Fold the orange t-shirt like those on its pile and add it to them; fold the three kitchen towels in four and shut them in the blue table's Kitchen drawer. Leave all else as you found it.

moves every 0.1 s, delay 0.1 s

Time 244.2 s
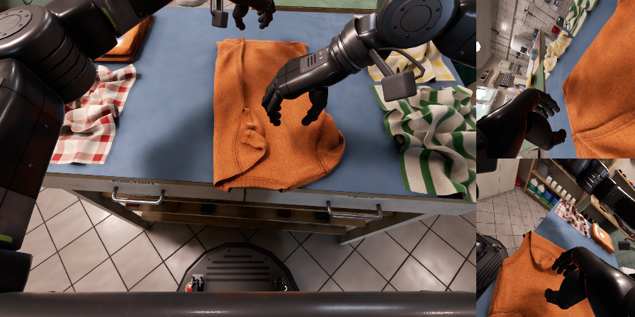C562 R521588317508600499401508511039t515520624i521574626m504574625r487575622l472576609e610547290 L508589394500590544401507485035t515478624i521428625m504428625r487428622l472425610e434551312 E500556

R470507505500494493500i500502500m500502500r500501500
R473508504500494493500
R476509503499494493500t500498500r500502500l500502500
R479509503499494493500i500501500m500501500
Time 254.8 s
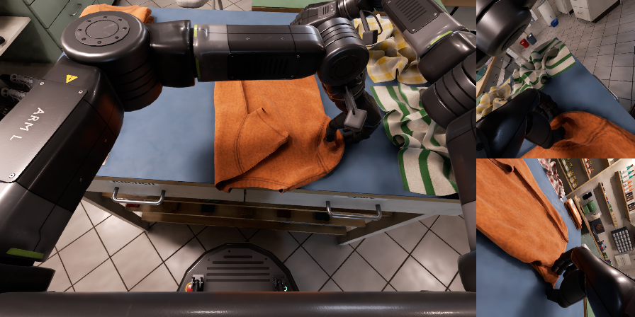C562 R546607397493594535400491504031t514524624i521570625m504570625r487570622l473572609e583561307 L556607318490599501401490500025t515474624i521434625m504433625r488433622l473431609e459552311 E500556

R498501499t502512497i500496499m500498499r500496500 L498501499t501490498i500504499m500502499r500504500l500504500
R497500499t502511498i500496499 L497501499t501493499r500503500l500502500
R497499499500500499500i500497500m500498500l500499500 L496500499t501493498i500504499m500503499l500502500
R497499499i500497500r500499500l500499500 L496500499
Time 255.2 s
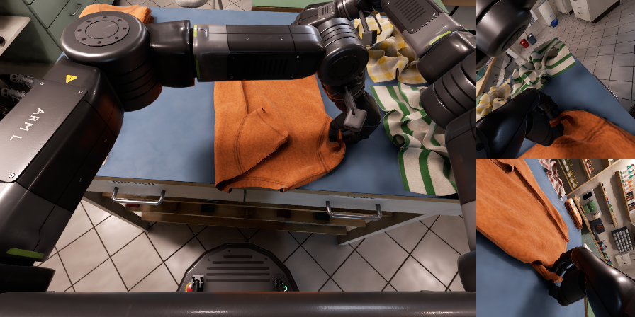C562 R545607397493594534400491504016t516536622i521566624m504568624r487565622l473568609e583561307 L555607318490599501401490500014t515466623i521437624m504435624r488438622l473436609e459552311 E500556

R497499499500501499500t500499500i500499500r500498500l500498500 L496500499t500495499i500503500m500502500r500501500l500502500
R496499499t500498501m500499500l500497500 Lr500501500
R496499499t500497501r500498500 L497499499i500502500m500502500r500502500
R496499499500500499500t500497501i500502501 L496500499t500497499i500502499m500502500r500502500l500502500
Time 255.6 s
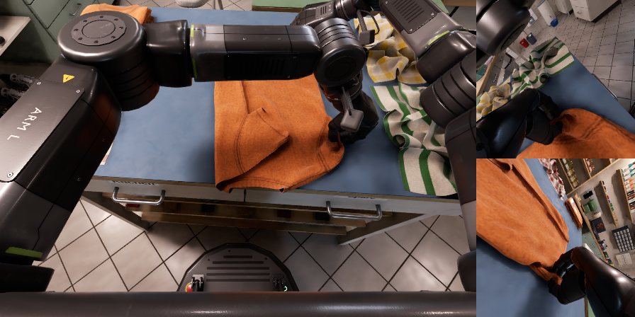C562 R544607397495594534400492505014t516535622i521564624m504566624r487563622l472565609e582561307 L554607318489599501401489500008t515462622i521440624m504437624r488440622l472438609e458552311 E500556

R496499499i500501501 L496500500i500503499m500502500r500502500
R495499499t500500501m500499500r500499500 L496500499t501497500i500502500m500502500r500502500l500502500
Rt500502500i500499500 L496499499
R496500499500500499500t500504499m500498500l500499500 L496499499i500502500
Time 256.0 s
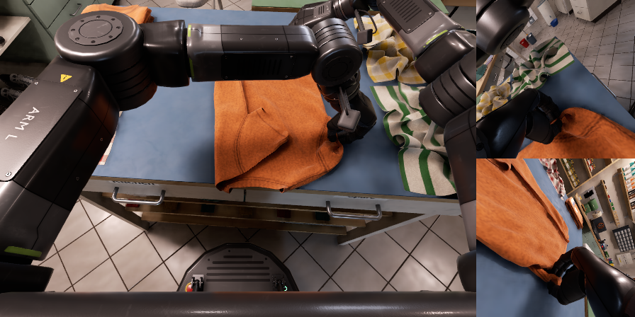C562 R543607397495594534400493505016t515533623i521563624m504566624r487562622l472564609e582561307 L553607318490599501401490500003t516459621i521441624m504439624r488442622l472440609e457552311 E500556

R496500499t501506499i500498500m500498500r500499500l500498500 Lt500498500i500503500m500502500r500502500l500502500
Rt501506499i500498500m500498500 L497500499t500498499
R497499499t500505499i500499500m500498500r500498500 Lt500497499i500504499m500503500r500502500l500502500
Rt500504499i500499500m500497500r500498500l500498500 Lr500502500l500502500
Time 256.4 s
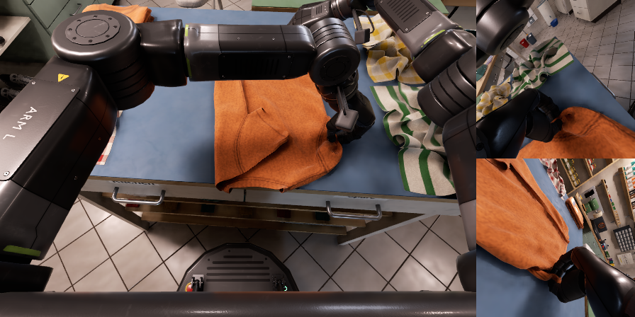C562 R542607397496594534400494505007t516540622i520560624m504563624r487561622l472563609e581560307 L553607318490599501401490500002t516458622i521442625m504440625r487444622l472442609e456552312 E500556

Ri500498500r500498500
Rt500501500i500499501r500498500l500498500 Lm500502499
Rt500502499i500499500m500499500r500498500 Lt500496499
Rt500503499i500498500m500498500l500498500 Li499504499
hold
Rt500500501i501500500r500499500 Lm500502499r500501500
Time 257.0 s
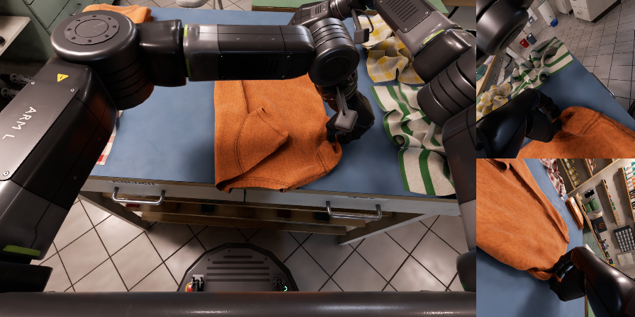C562 R542607397496594534400494505002t516541622i521558624m504559624r487557622l472559609e581560307 L553607318490599501401490500001t515458622i521443625m504442624r487446622l472444609e456552312 E500556

Rt500501500i500499500 Ll500501500
Rt500503500i500498500m500499500r500499500l500499500
R499500499500500499500t501505498i500497499r500498500
Ri500497499m500498499l500499500
Ri500496499l500499500
hold
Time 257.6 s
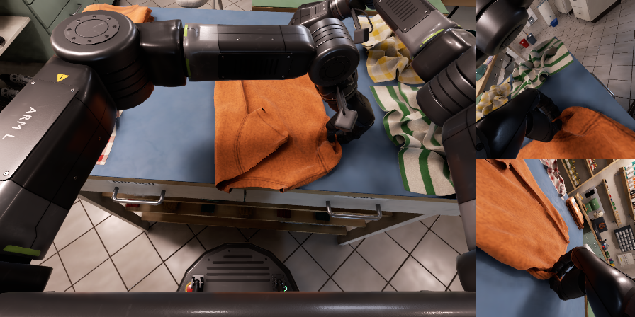C562 R542607397496594534400494505001t516542622i521558624m504558624r487555622l472557609e581560307 L553607318490599501401490500001t515458622i521443625m504442624r487446622l472445609e456552312 E500556

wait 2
R500498499501501499500i500497499m500499500 L498495499500500499500
R500495499501501498500 L498490499500500498500
R500493499501501498500 L498485498500500497500m501502500
R498491499501501498500t500501500i500499500 L499484497500500497500
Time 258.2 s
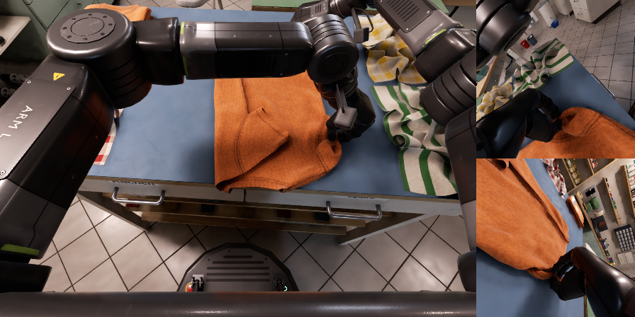C562 R542606397498594535400496506000t516542622i521558624m504558624r487555622l472557609e582560307 L552604318492600501400492500001t515458622i521443625m504442624r487446622l472445609e454551312 E500556

R499491499501501498500t500498501i500501500m500500501 L498485497500500497500
R499491499502501498500 L498485497500500497500t501495499i500505499m500502499r500501500
R499491499i500499500 L498485498500500497500
R499491500501501498500i500499500r500499500l500499500e501492501 L499485497500500497500m500502499
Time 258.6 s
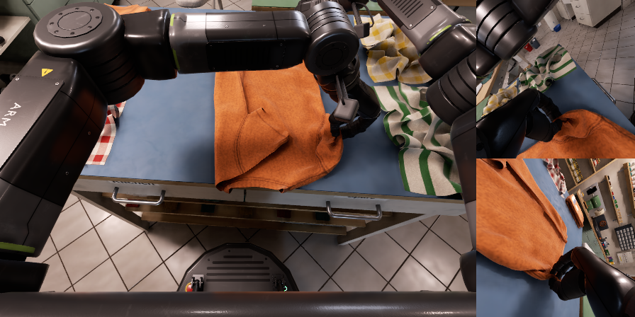C562 R542603397501593536400498508003t516541623i521558625m504558625r487555622l472557609e584558306 L552599317496600501400496500000t516458623i521443625m504443625r487447622l472445609e452549312 E500556

R499491500501500498500t500501500 L499485498500500497500m500503499r500501500l500501500
R499492499501500498500 L499486497500500497500t500494498i500506498
hold
R499497499500501499500i500499500 L499496498l500501500
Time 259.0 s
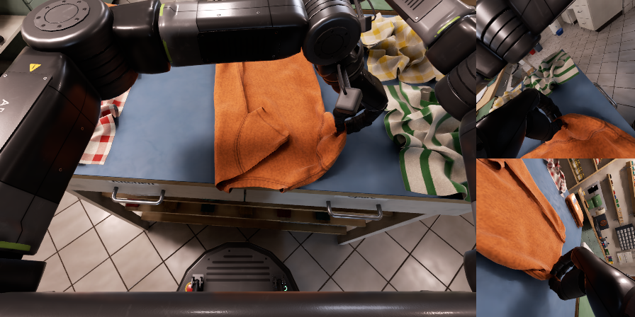C562 R542600397503593537400500508002t516541623i521558625m504558625r487554622l472556609e585555306 L552594316499600501400499500000t516458623i521443625m504444625r487448622l472445609e451548312 E500556

R499499499 Lr500501500
hold
Rm500499500r500499500 L499499500500500499500
Rl500499500
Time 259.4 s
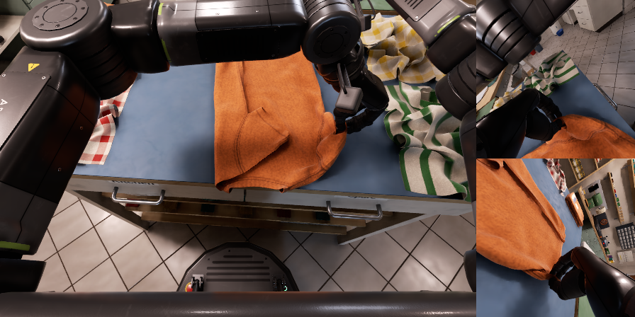C562 R542600397504593537400501508002t516541623i521557625m504558625r487554622l472556609e584555306 L552594316499600501400499500000t516458623i521443625m504444625r487448622l472446609e450548312 E500556

hold
Rt500501500
hold
Ri500499500
R498497499501500499500t500502500 L497495498500500499500e497495500
R497495499501501498500 L494489497500500498500
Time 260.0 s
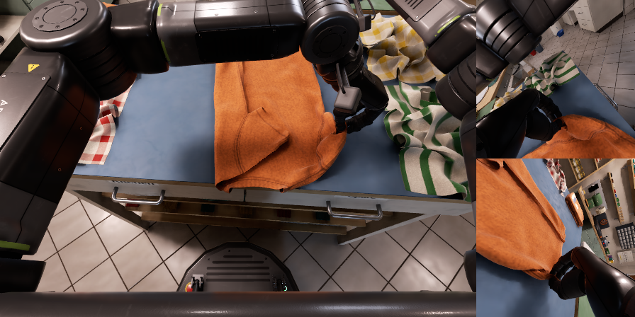C562 R542600398504593537400501508001t516541623i521557625m504558625r487553622l472555609e584555306 L552593316500600500400500500000t516458623i521443625m504444625r487449622l472446609e450548312 E500556

R495493499501501497500i500498499m500499499r500499500l501499500 L490484497500500496500
R495493499501501496500m500498499 L489484496500500495500
R494493500502501496500t500502499 L488485498500500495500
R494493500502502496500i500498500 L487486497500500496500
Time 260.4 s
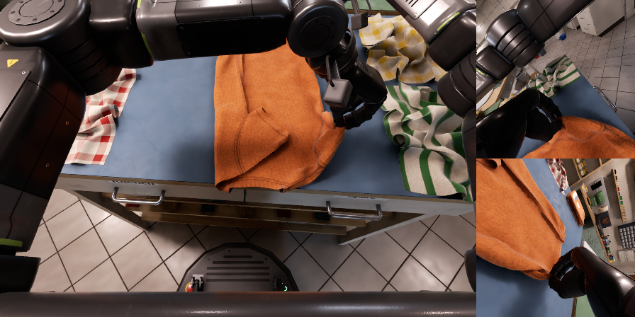C562 R541598398509592539401505510000t516541624i521557625m504556625r487552622l473554609e584553307 L549588316506600501400506500000t515458623i521443625m504444625r487449622l472446609e444546312 E500556

R494494500502502497500 L487487497500500496500
R494495500501502497500 L486489497500500496500
R492496500501501496500 L485491498500500495500
R492496500501501496500 L484492498499500495500
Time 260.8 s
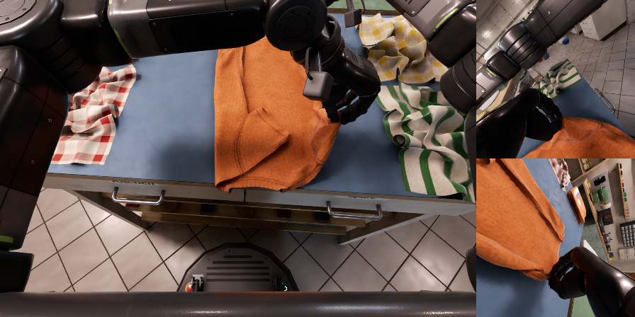C562 R539597398514591540401510512000t516541623i521556625m504556625r487552622l473554609e583552307 L544584315511599501401511500000t515458623i521443625m504444625r487449622l472446609e437546312 E500556

R492496500502501496500 L483493498499500495500
R492497500502502497500 L482493497500500496500
R491497499502502497500 L481494497500500496500
R490497499501502497500 L480495498500500496500
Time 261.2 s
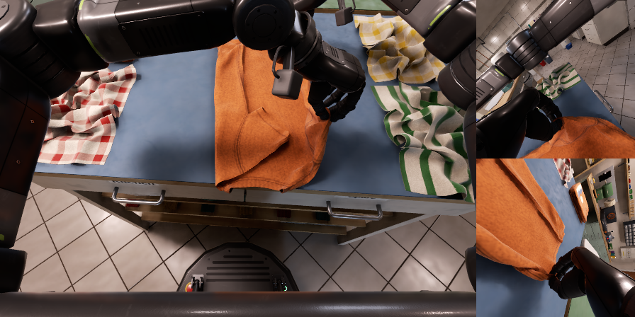C562 R536596399519589542402514515000t516541623i521556625m504556625r487552622l473554609e582550308 L538581315518598501402518500000t515458623i521443625m504444625r487449622l472446609e428548311 E500556

R490497499501502496500 L480496499500500495500
R490498499501501496500 L480497499500500495500e475505494
R490498499502501496500 L479499498500500496500t501494498
R490499499502502497500 L479501498500500496500
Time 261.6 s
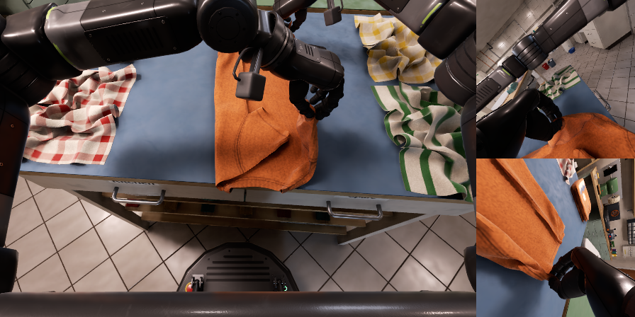C562 R533595399524587542403518517000t516541623i521556625m504556625r487552622l473554609e580549308 L530580314524597500403524500000t515458623i521443625m504444625r487449622l472446609e419550309 E500556

R490501499502502496500 L479504498500500496500
R490502499501502496500 L479507498500500496500
R490503499501501496500 L478509498500500497500
R490503499501502497500 L478511498500500497500
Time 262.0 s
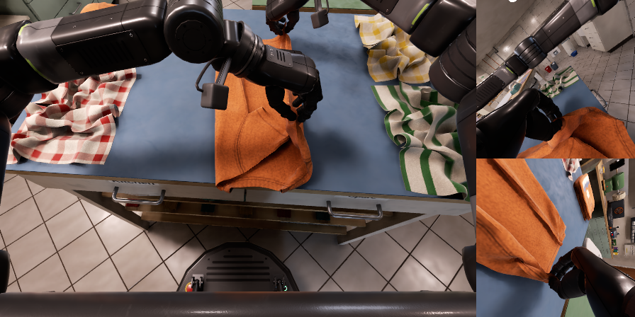C562 R530596399530585543405523520000t516541623i521556625m504556625r487552622l473554609e577548309 L523583314529596501404529500000t515458623i521443625m504444625r487449622l472446609e409555305 E500556

R491503499502502497500 L480511498500500496500
R491503499502502497500 L482511498500500496500
R493504499501501497500 L484511499499500497500
R493504499501501497500 L486511499500500497500
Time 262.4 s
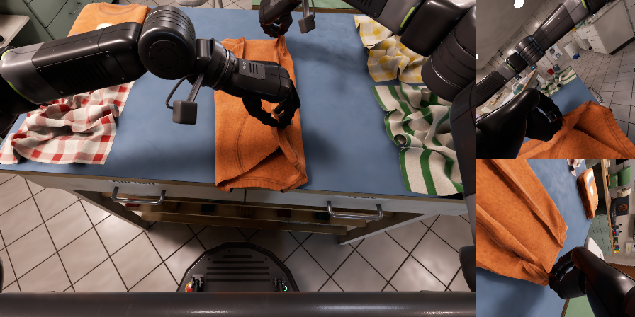C562 R527598399534583544406526522000t516541623i521556625m504556625r487552622l473554609e574548310 L515587314534594500406534499000t515458623i521443625m504444625r487449622l472446609e401561300 E500556

R494503499e492497502 L487511499500500498500
R494503499501501498500 L488511499500500498500
R495502499 L489511499500501498500
R495504498500501498500 L489511499500500498500
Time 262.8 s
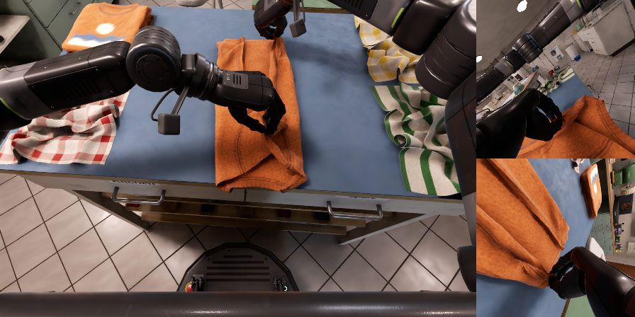C562 R524600400537582544407529524000t516541623i521556625m504556625r487552622l473554609e572547311 L511592314537593500407537500000t515458623i521443625m504444625r487449622l472446609e396565296 E500556

R496504499500501498500 L490511499500500498500
R496504499501501498500 L490512499500500498500
R496504499501501498500 L492513499500500498500
R496503499 L493513499500500498500
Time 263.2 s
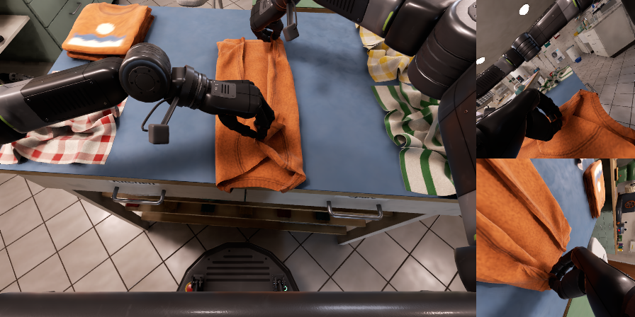C562 R523601400539580544408531525000t516541623i521556625m504556625r487552622l473554609e570547311 L507597314539592500408539500000t515458623i521443625m504444625r487449622l472446609e393569292 E500556

R497502499500501499500 L495510499e495504495
hold
hold
hold
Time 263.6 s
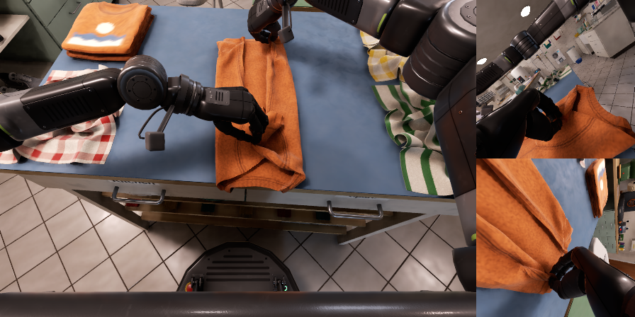C562 R522602399541580544409532526000t516541623i521556625m504556625r487552622l473554609e569548311 L506600314540591500409540500000t515458623i521443625m504444625r487449622l472446609e391570290 E500556

R501499499
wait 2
R501499499 L501499499
L502499499
R502499499
hold
